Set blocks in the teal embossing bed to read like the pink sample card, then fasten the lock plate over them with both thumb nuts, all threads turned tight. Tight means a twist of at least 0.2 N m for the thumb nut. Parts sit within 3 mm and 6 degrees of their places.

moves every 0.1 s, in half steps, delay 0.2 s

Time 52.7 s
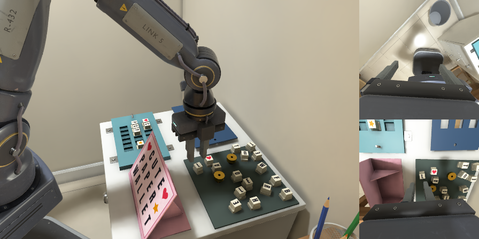C535 R514610360500600500592500540023e454499363 L369570446500600500589500455110e309489400

R573502408500494498500
R554518433500496498500
R530532461
R511530484
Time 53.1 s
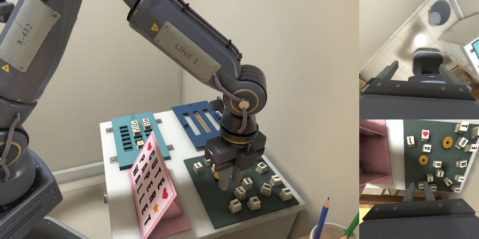C535 R530611340500600500590500544023e467506357 L369570446500600500589500455110e309489400

R501516494
R498506500
hold
hold
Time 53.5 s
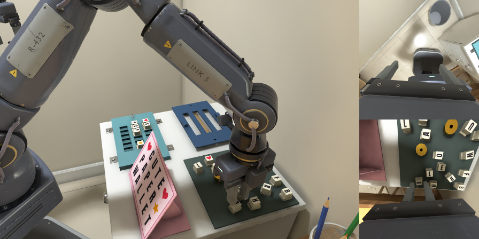C535 R533617337500600500590500545023e473511356 L369570446500600500589500455110e309489401

hold
hold
hold
R496498499
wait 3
